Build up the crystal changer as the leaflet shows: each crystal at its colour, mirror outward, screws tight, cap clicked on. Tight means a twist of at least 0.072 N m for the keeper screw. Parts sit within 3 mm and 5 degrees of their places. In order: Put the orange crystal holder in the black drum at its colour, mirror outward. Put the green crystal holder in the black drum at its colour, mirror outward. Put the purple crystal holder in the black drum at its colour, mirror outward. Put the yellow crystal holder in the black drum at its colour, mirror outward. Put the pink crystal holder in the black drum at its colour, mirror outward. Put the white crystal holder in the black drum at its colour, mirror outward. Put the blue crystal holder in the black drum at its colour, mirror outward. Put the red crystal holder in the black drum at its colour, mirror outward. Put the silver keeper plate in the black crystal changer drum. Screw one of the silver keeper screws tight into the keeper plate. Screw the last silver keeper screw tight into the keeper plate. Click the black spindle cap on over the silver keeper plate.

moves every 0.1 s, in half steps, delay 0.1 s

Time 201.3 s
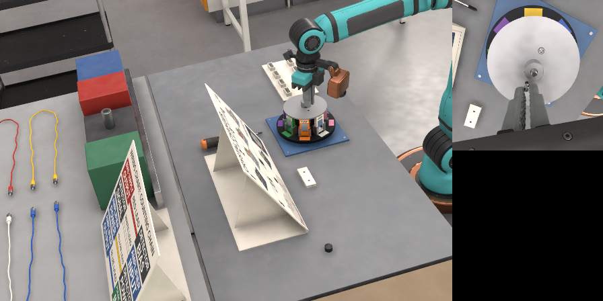C539 R529769631500600500562500579008

hold
hold
R502500500
R502502500
R502504500
R502506500
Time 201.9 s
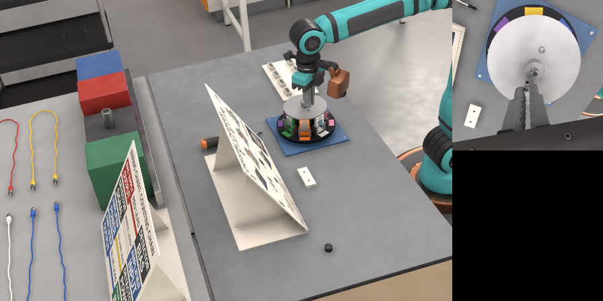C539 R529769631500600500562500578008

R502510500500498500500
R502512500
R502512500
R502510500
R502508500
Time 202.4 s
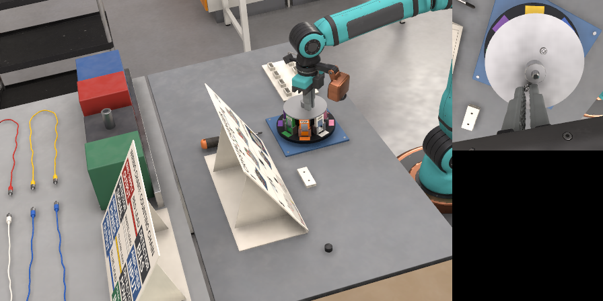C539 R529772630500600500561500579008

R502506500
R502506500
R502506500
R502498500
hold
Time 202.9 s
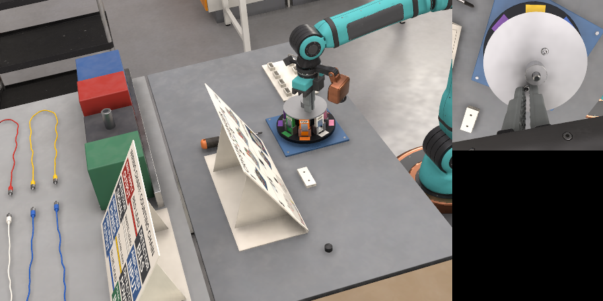C539 R529773630500600500561500579008

hold
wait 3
R502498500500540500500
R498498498500578500500
R498498498500600500500
R498498500500592500515
